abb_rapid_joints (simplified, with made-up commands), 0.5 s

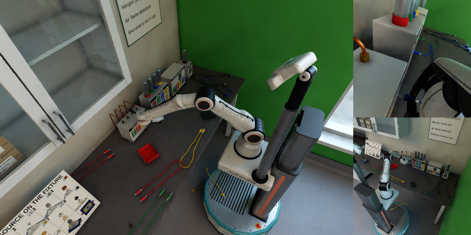R joints -21 45 77 -68 80 121, 755 92 890, 32 -3 -95, -9 -100 0, 0, tips 24 53 155, 26 80 156, 9 64 88, -14 61 79, -32 60 72. Torso joints 508. Base. Camera -9 833 2049, 39 -55 -73, -86 -51 -7
MoveAbsJ [-21.1,45.4,77.0,-67.7,80.5,120.9], v10, fine, tool0;
g_MoveTo 0.0;
Set_thumb [24.3,53.3,154.8];
Set_index [26.2,80.2,156.2];
Set_middle [9.3,64.3,88.5];
Set_ring [-14.2,61.2,79.1];
Set_little [-31.6,59.7,71.8];
Set_torso [507.9];
Set_base [0.0,0.0,0.0];

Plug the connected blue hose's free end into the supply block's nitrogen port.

MoveAbsJ [-20.9,47.4,73.8,-68.1,81.9,119.5], v30, fine, tool0;
g_MoveTo 0.6;
Set_thumb [28.9,75.1,142.7];
Set_index [29.8,59.3,143.2];
Set_middle [9.3,64.2,86.6];
Set_ring [-15.2,62.2,76.1];
Set_little [-31.1,60.5,70.7];
Set_base [-0.3,0.0,0.0];
